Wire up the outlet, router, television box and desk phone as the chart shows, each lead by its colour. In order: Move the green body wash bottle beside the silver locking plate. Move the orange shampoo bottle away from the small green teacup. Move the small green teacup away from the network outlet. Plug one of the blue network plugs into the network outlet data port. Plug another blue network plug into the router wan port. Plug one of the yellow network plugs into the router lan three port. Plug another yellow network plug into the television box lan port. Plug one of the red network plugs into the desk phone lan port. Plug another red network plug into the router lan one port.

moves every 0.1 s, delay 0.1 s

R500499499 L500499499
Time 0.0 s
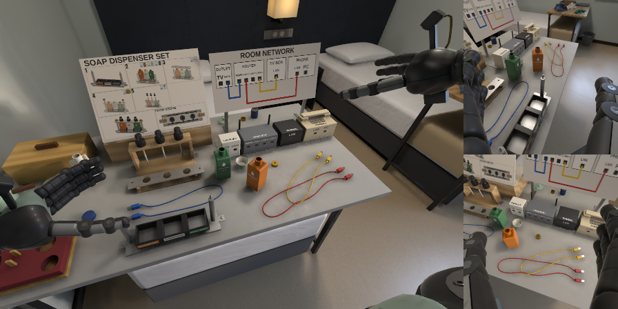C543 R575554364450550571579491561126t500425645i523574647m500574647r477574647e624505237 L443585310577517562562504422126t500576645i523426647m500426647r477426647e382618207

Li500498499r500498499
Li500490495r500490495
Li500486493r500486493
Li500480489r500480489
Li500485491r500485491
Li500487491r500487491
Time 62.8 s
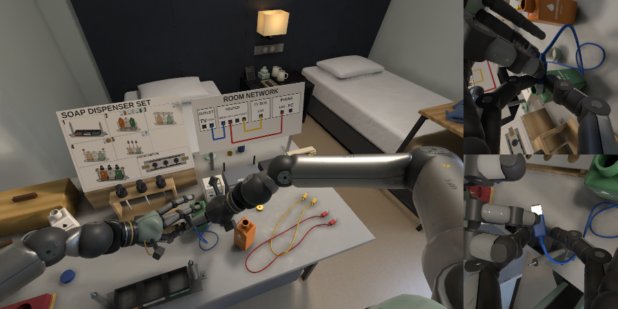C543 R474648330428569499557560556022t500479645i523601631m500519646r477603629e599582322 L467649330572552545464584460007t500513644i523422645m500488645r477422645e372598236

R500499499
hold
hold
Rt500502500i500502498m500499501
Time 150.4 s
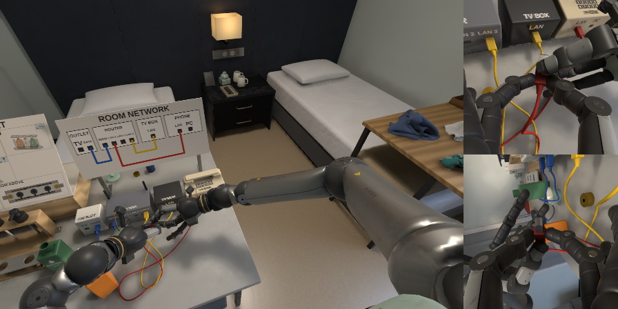C543 R441662341407528479528596504011t500484645i523580644m500512647r477580644e566595328 L438661336524563574596474491008t500513644i523411640m500488646r477415641e422641210

Rm500501500
Rt500497500m500503500
Rt500496500m500504500
hold
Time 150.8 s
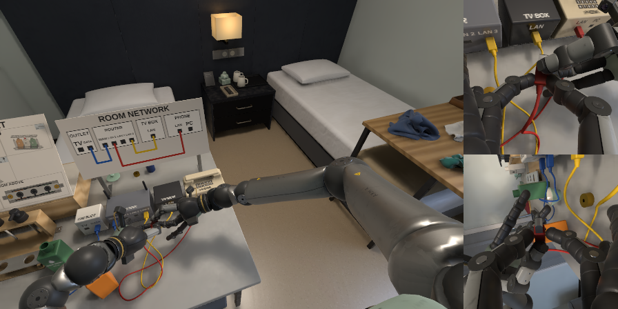C543 R441662341407528479528596504013t500483645i523580644m500514647r477580644e567595328 L438661336524563574596474491008t500513644i523414642m500488646r477422645e422641210

Rt500498500i500511494m500504500r500511494
Ri500514492r500514492
Ri500514492r500514492
Ri500512491r500513491
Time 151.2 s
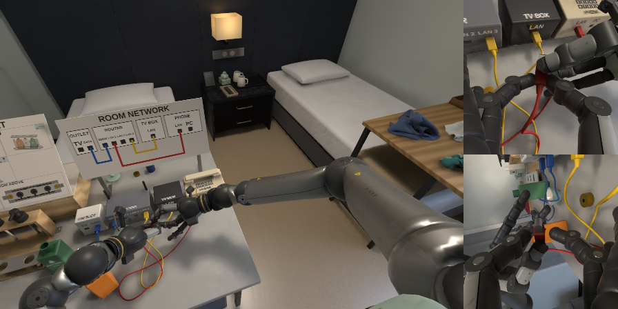C543 R441662341407528479528596504021t500480645i523587641m500518647r477587640e567595328 L438661336524563574596474491008t500513644i523414642m500488646r477422644e422641210

R504498500i500509493r500510492
R510496501501500500500i500507494
R520494502504500498500i500505496
R530493503506500495500r500502498
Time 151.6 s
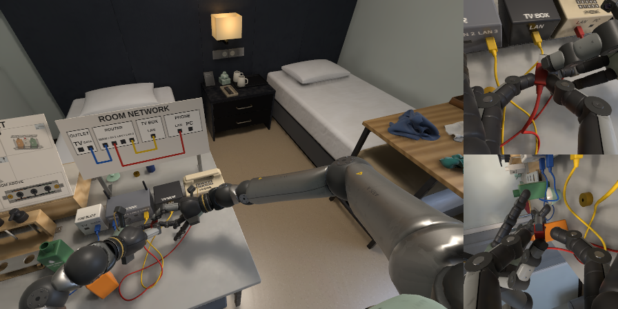C543 R443661342407528479528596505022t500480645i523600632m500519647r477600631e568594328 L438661336524563574596474491008t500513644i523414642m500488646r477422644e422641210

R540491505509500492500 L496498500500498501500
R545490506512500490500r500501499e534464503 L490498501499495503500
R548489506514500489500e533462501 L479497503498489506500
R548491505514500488500 L469497504497484508500
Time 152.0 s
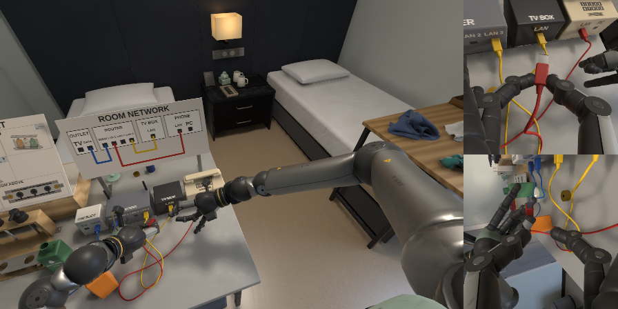C543 R459658344410541484539591517022t500480645i523603629m500519647r477602629e582582330 L436661336520564574597476494008t500513644i523414642m500488646r477422644e422641209

R548492505515500487500 L462501504496481510500
R547491505515499486500 L458505505495479511500e476493504
R545491504515499486500 L460511507495481510500e463488510
R546492505516500486500 L464518509496484509500
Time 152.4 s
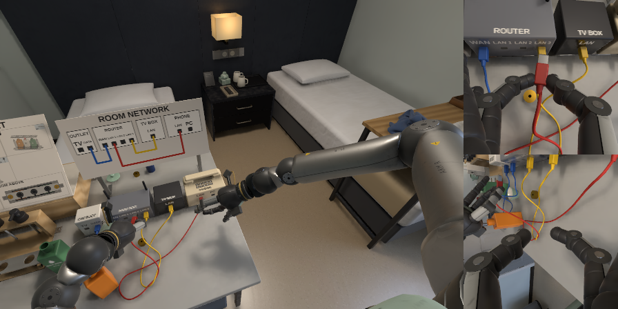C543 R480655347420560496554576536022t500480645i523602629m500519647r477602629e596568327 L420662339491569572597490521008t500513644i523414642m500488646r477422644e418640210

R547493504516500486500 L475518508498489506500
R547493504516500486500 L487513505500495503500
R542493503515500487500 L496507503500498501500
R536494502513500489500
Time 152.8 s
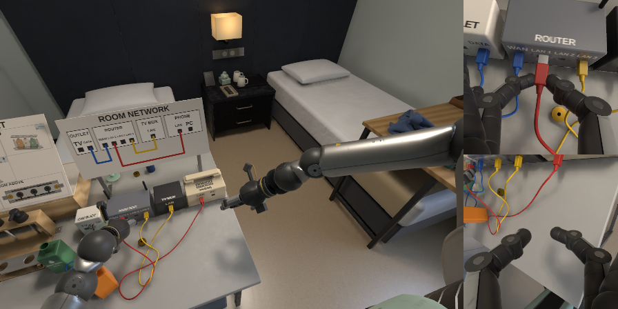C543 R501652350434574513568552552022t500480645i523602629m500519647r477602629e610559318 L409669342474571566593499537008t500513644i523414642m500488646r477422644e408636215

R525496502509499492500
R515497501506499494500
R507498500
hold
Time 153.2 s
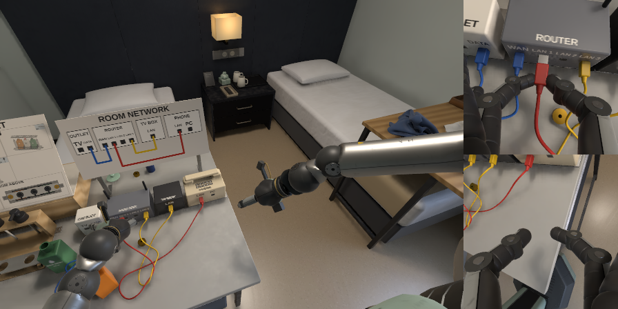C543 R513650352443579524573535559022t500480645i523602629m500519647r477602629e617557313 L408670343474571566593500538008t500513644i523414642m500488646r477422644e408636216

hold
hold
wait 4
L499501500500500501500
L499502501499499501500
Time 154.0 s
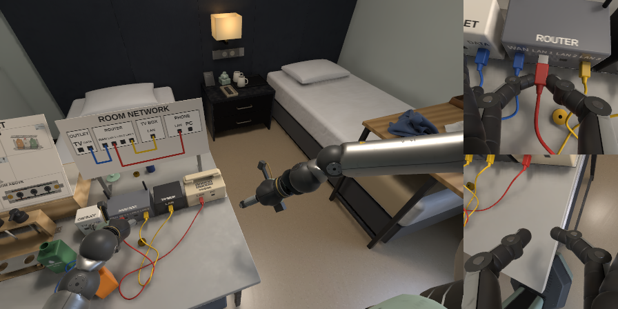C543 R514650352444579524573534559022t500480645i523602629m500519647r477602629e617557312 L408670343474571566593500538008t500513644i523414642m500488646r477422644e408636216

L498506503499499501500
L498510504499499502500
L499514502
L499516501
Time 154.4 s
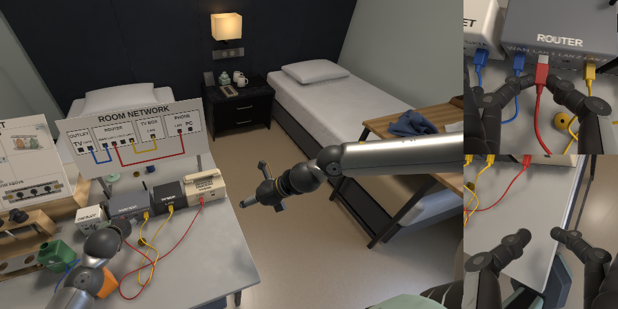C543 R514650352444579524573534559022t500480645i523602629m500519647r477602629e617557312 L407673344471571564592502539008t500513644i523414642m500488646r477422644e407635218

L500515500500499500500
L499511500
L499505502500500500500
L498501503
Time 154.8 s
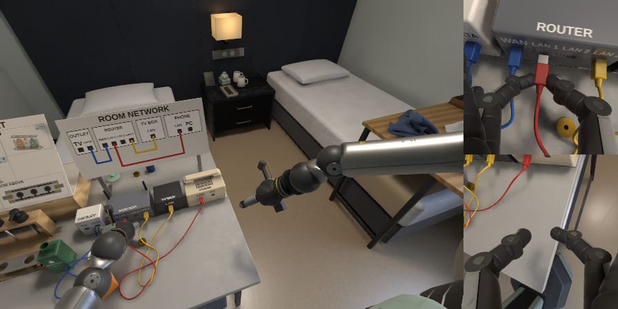C543 R514650352444579524573534559022t500480645i523602629m500519647r477602629e617557312 L407679345470571564592503540008t500513644i523414642m500488646r477422644e408635219

L498499504
L498499503
L499499502
L499499501
